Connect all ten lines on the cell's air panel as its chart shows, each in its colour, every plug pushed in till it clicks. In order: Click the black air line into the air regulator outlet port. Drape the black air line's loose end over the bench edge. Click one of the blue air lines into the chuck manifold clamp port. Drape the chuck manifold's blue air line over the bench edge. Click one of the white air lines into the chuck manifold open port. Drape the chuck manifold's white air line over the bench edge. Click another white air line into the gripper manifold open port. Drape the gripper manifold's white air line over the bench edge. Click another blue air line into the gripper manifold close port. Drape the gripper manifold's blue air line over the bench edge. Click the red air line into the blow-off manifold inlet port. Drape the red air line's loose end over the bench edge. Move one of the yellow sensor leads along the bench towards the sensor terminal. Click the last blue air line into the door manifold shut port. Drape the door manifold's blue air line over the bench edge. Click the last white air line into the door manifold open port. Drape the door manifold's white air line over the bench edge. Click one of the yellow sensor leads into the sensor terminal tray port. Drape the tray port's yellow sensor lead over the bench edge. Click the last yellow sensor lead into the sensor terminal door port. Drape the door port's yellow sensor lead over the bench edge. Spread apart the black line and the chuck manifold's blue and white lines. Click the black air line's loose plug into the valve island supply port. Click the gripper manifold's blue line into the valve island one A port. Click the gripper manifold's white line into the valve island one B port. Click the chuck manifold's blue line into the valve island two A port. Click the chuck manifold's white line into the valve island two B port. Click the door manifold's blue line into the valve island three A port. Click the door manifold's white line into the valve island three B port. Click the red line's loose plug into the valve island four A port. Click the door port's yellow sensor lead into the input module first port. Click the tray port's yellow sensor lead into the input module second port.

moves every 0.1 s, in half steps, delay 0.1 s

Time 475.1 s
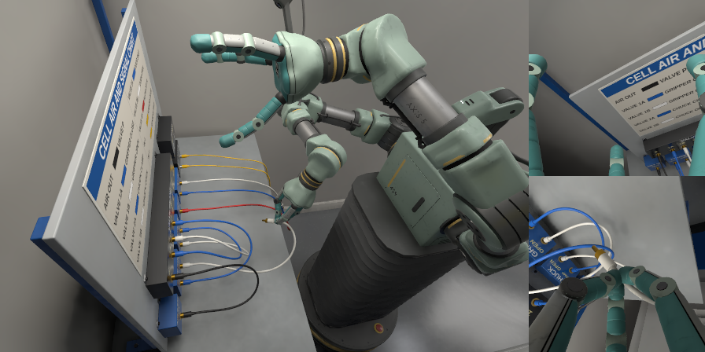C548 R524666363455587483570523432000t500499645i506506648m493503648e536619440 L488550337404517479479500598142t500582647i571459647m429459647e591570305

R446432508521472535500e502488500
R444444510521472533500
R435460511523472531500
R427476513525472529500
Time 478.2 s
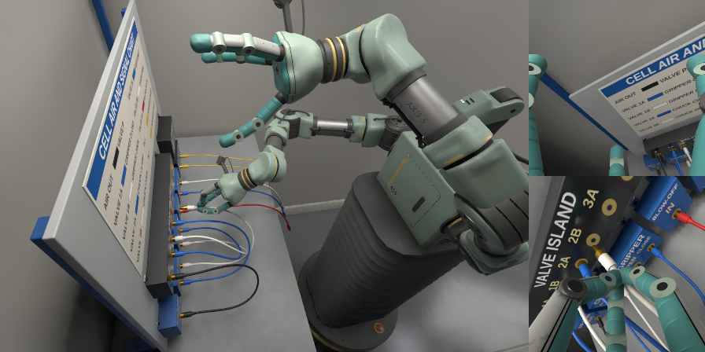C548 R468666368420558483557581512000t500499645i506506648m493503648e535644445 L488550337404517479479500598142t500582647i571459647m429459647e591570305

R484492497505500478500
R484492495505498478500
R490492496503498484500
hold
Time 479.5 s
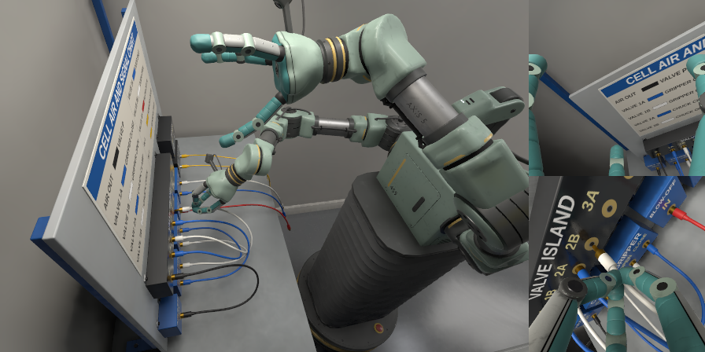C548 R464666368430569484568572514000t500499645i506506648m493503648e534640440 L488550337404517479479500598142t500582647i571459647m429459647e591569305

R490496498
R492496498
R492496498
R492494500
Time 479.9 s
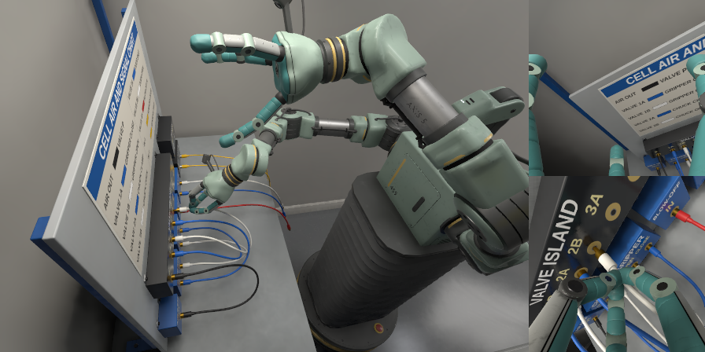C548 R462666367430569484568572514000t500499645i506506648m493503648e534640439 L488550337404517479479500598142t500582647i571459647m429459647e591570305

R490494500
R490496500
R488496499
Rt500533471
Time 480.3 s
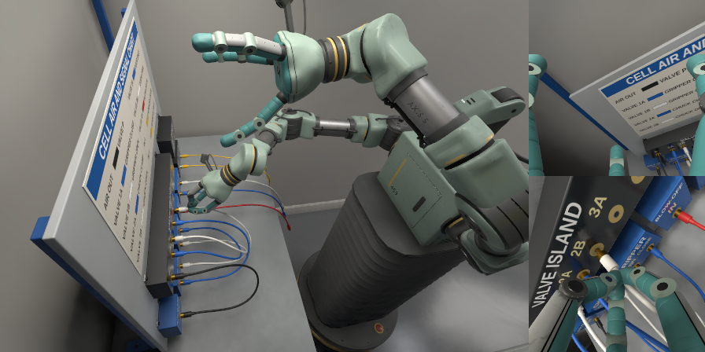C548 R461666367430569484568572514000t500500645i506507648m493504648e534640438 L489550337404517479479500598142t500582647i571459647m429459647e591570305

hold
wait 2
R500498500t500529475i460473453m542477454
R502498500t500513489i475482477m526485477
Rt500492499i499496494m502499494
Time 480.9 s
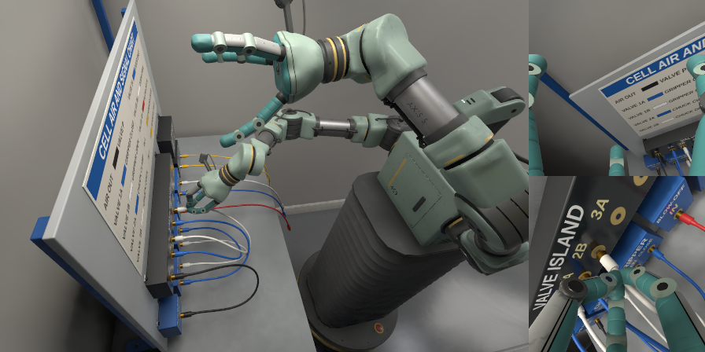C548 R461666367430570484568572514000t500500645i506507648m493504648e534640438 L489550337404517479479500598142t500582647i571459647m429459647e591570305

R504498500500500502500t500484502i509502498m493505499
R504498500500500508500t500483503i510503499m493507500
R506500500497500516500t500490502i509504501m493507501
R504502500495502526500i503502501m497502501
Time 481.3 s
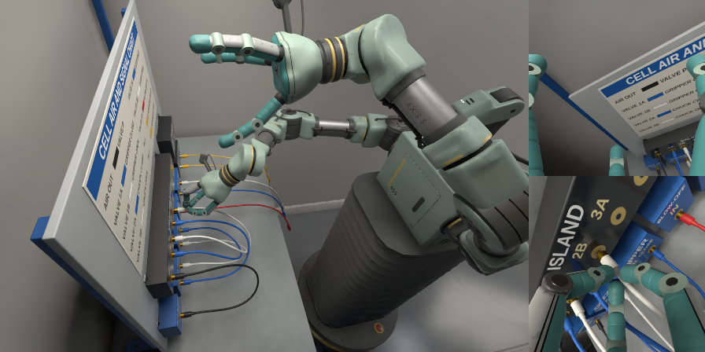C548 R461666367428568484566573514016t500483647i514508646m486508646e534641439 L488550337404518479479500598142t500582647i571459647m429459647e591570305

R504504500492502536500t500501500
R502508500492500540500i499499500m501499500
R502508498492500542500i499499500
R500508500492500544500
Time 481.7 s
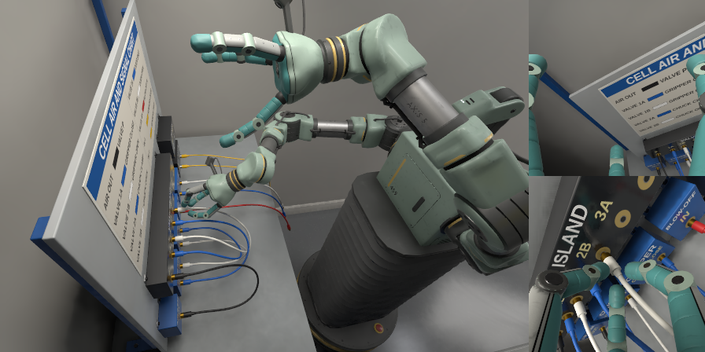C548 R460667367416551482550586511019t500483647i515509647m485509647e535648443 L489550337404517479479500598142t500582647i571459647m429459647e591569305

R502508498490500544500
R502508498490500544500
R502506498490500542500
R500506498492500536500
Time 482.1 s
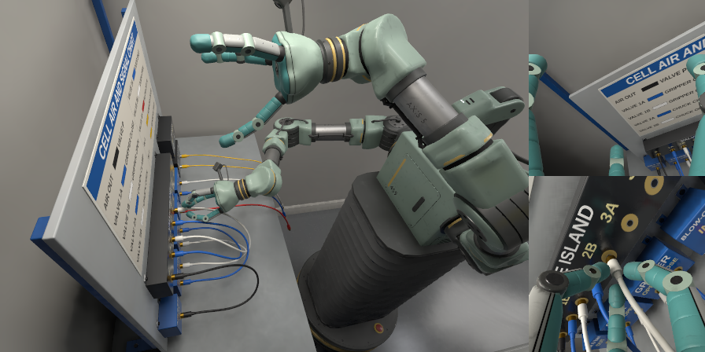C548 R460668367406527480527596505018t500483647i515508647m485509647e537658446 L488550337404517479479500598142t500582647i571459647m429459647e591570305

R500504498495500528500
R500502498497502518500
hold
R502496498
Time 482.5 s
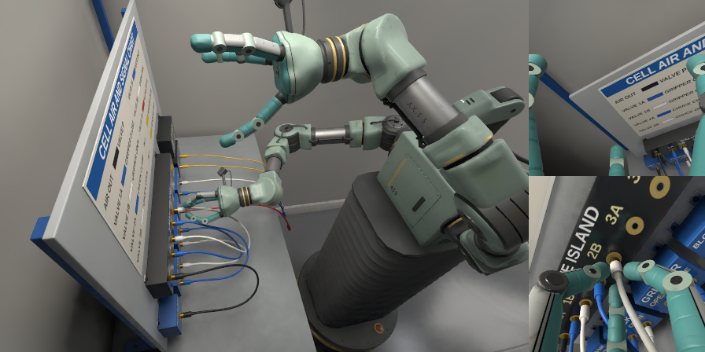C548 R460668367403512480512599502018t500483647i515508647m485509647e538663446 L488550337404517479479500598142t500582647i571459647m429459647e591570305

Rt500504500i496498500m504498500
R502496500500500500500t500505500
Rt500505500i496498500m504498500
Rt500505500i495497500m504497500
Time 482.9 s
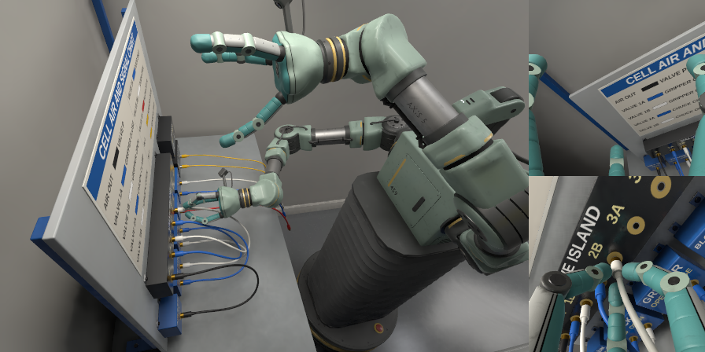C548 R460668367403512480511599502011t500487647i512507647m488507647e538662446 L488550337404517479479500598142t500582647i571459647m429459647e591570305

Rt500505500m504498500
Rt500505500i499500500m503499500
Rt500505500m500501499
Rt500507496i489494494m511495494
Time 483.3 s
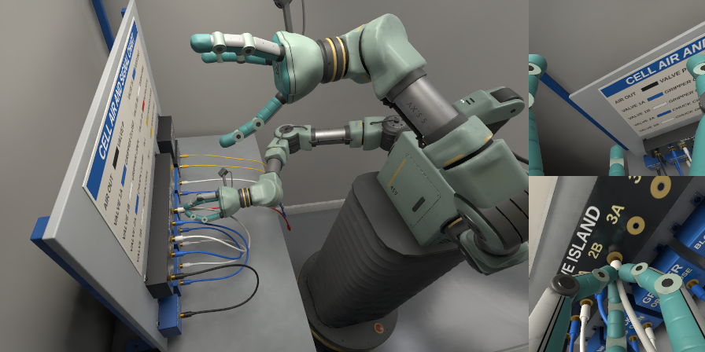C548 R460668367403512480511599502005t500492647i510506648m490506648e538662446 L488550337404517479479500598142t500582647i571459647m429459647e591570305

Rt500521486i471483479m528484479
Rt500531474i460476459m540477460
Rt500535470i458476452m542476453
R498494498
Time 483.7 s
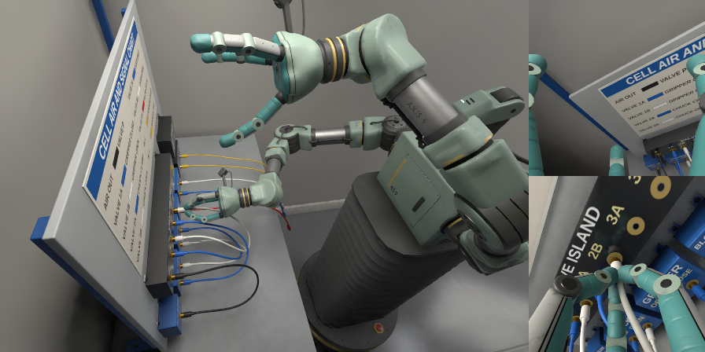C548 R460668367403512480511599502001t500494646i508504646m491505646e538662446 L488550337404517479479500598142t500582647i571459647m429459647e591570305

R494492498t500530476i462478461m539478462
R492490498t500531475i461478458m540478459
R488490497t500533472i459476453m542477454
R484490497m542477453
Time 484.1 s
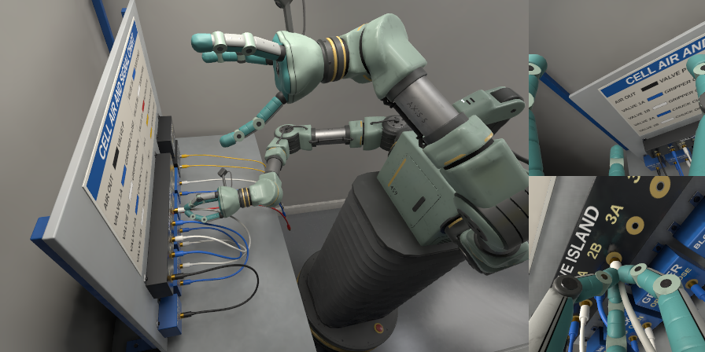C548 R460668367403513480512599502000t500495645i508505646m491504646e538662445 L489550337404517479479500598142t500582647i571459647m429459647e591570305

R480490497
R478490497
R474490497
R472490497
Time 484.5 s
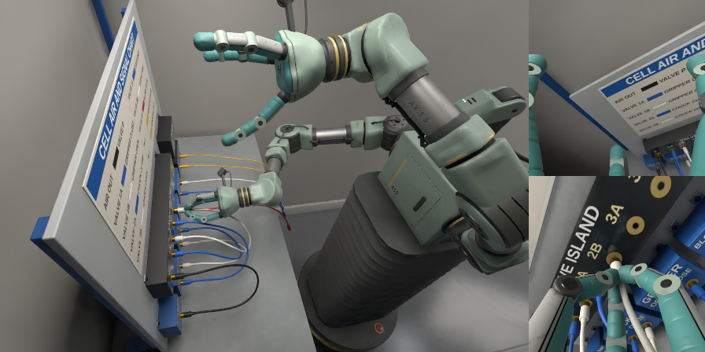C548 R459668367403513480513599503000t500496645i508505646m491504646e538662445 L489550338404517479479500598142t500582647i571459647m429459647e591570305

R468490497
hold
hold
hold
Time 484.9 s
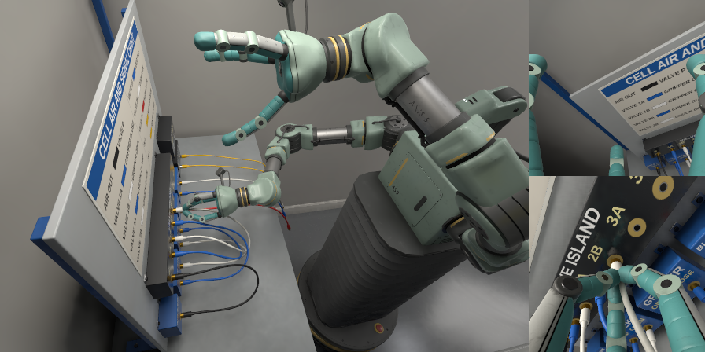C548 R458668366403513480513599503000t500496645i508505646m491504646e537661444 L489550338404517479479500598142t500582647i571459647m429459647e590570305

hold
R488496499
R494498500t500531473i459476454m542477454
R498498500t500522482i467480468m534481468
R500498500t500502495i488493490m513494490
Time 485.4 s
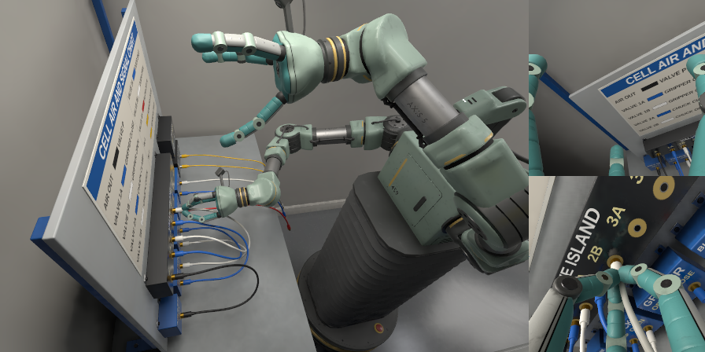C548 R458668366403513480513599503000t500496645i508505646m491504646e537662445 L488550337404518479479500598142t500582647i571459647m429459647e590570305

R500498500t500487501i506503499m495504499
R502496500t500485503i509506501m492507501
Rt500485504i509508502m492508502
Rt500495502i506505502m493507502
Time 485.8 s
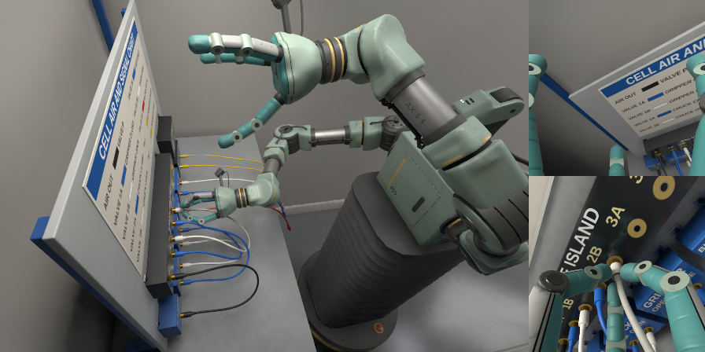C548 R457668366403512480512599502020t500481647i515509646m485508646e537662445 L488550337404518479479500598142t500582647i571459647m429459647e591570305

R506498500i501501500
Rm497504501
hold
Rt500499499i501501500m497503500
R506492500
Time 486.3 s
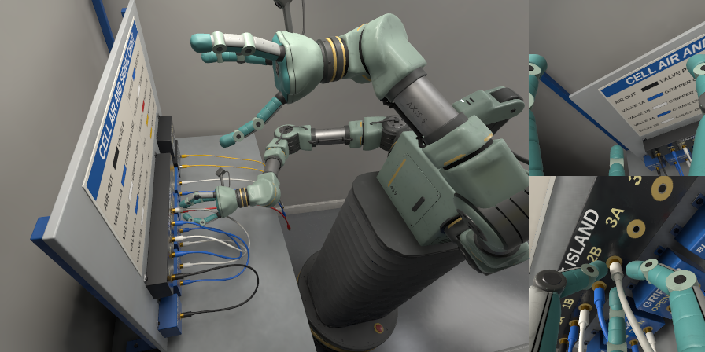C548 R458668367403512480512599502025t500480647i517510646m481512647e538662445 L488550337404517479479500598142t500582647i571459647m429459647e591570305

R510484500
R516472503
R522462503500500500500m499501500
R534452503496500496500m500499500
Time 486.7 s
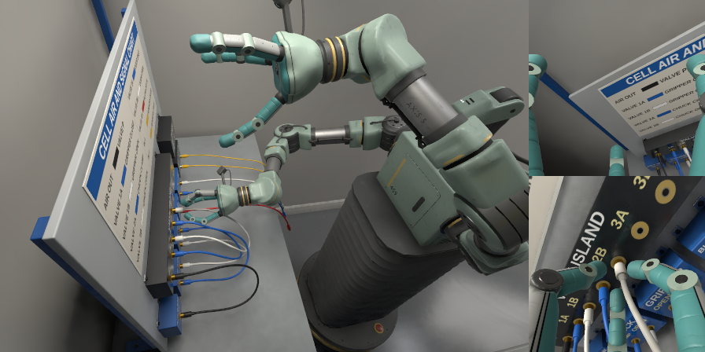C548 R460665367403512480512599502028t500479646i518511647m480513647e538661446 L488550337404517479479500598142t500582647i571459647m429459647e591570305

R542446502492502490500
R552446500485504481500m501498500
R558450500479504475500m502498500
R564454499475504471500e496488492
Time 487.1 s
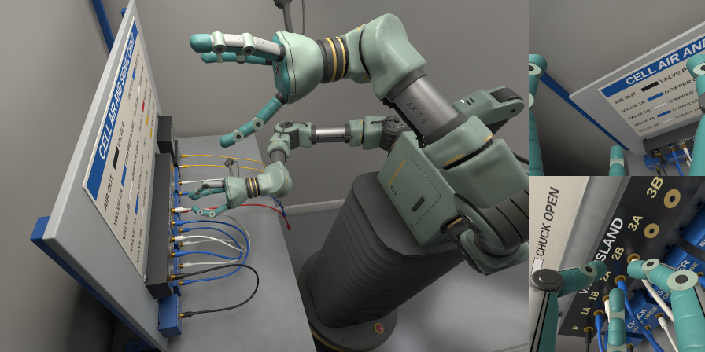C548 R468657367404519480521598494027t500479646i518511647m480511647e537659447 L488550337404517479479500598142t500582647i571459647m429459647e591570305

R564458499471506469500e495484488
R564462501471508467500e495488484
R562470507471510467500
R555480514471512467500
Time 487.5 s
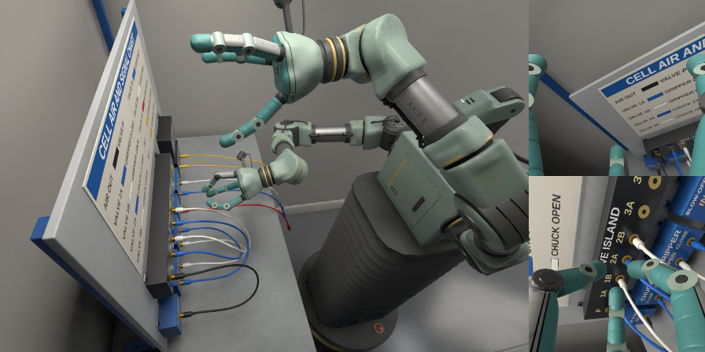C548 R478651368408534479538589477026t500479646i518511647m481511647e536657445 L488550337404517479479500598142t500582647i571459647m429459647e591570305

R551492520471516467500
R545504528473520469500
R541512534473522469500
R538516538473524469500
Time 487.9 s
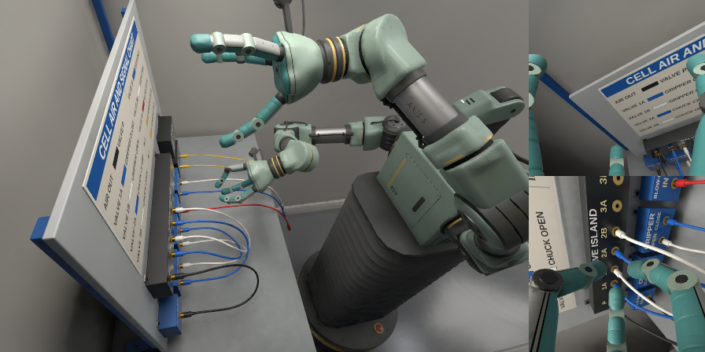C548 R486652372414548481551575458026t500479646i518511647m481511647e536658444 L488550337404517479479500598142t500582647i571459647m429459647e591570305

R538516540473524469500
R538516538473526469500
R538516540473526469500
R538518540473524469500
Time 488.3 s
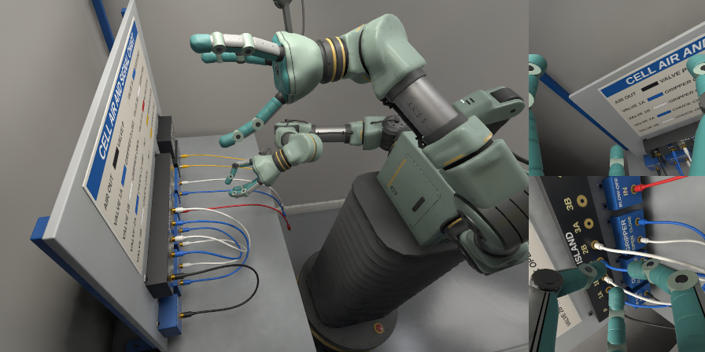C548 R493656379422560485555557439026t500479646i518511647m481511647e537656448 L488550337404517479479500598142t500582647i571459647m429459647e591570305

R538518540473524469500
R538518540473524469500
R538516540473524469500
R538516540473524469500
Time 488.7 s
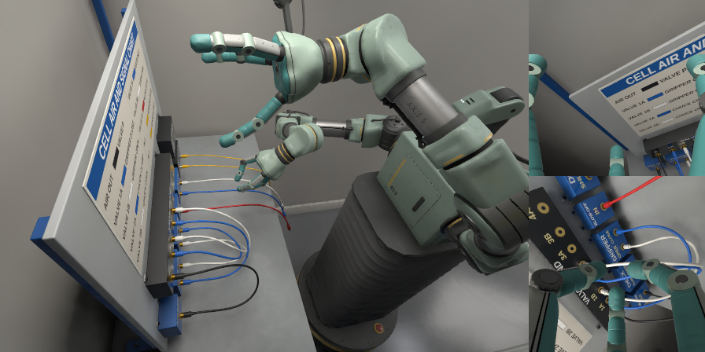C548 R499660386431571484554535424026t500479646i518511647m481511647e538651456 L488550337404517479479500598142t500582647i571459647m429459647e591570305

R538518538473524469500
R538518538473524469500
R538518538473524469500
R536516540473522469500
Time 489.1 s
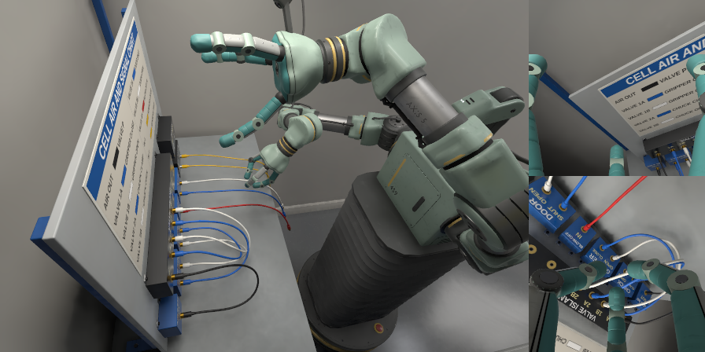C548 R506663393443580481547512412026t500479646i518511647m481511647e540649466 L488550337404517479479500598142t500582647i571459647m429459647e591570305

R536518540473522469500e524514549
R538522542473524469500e528520551
R540528542475524469500
R542540544475526471500
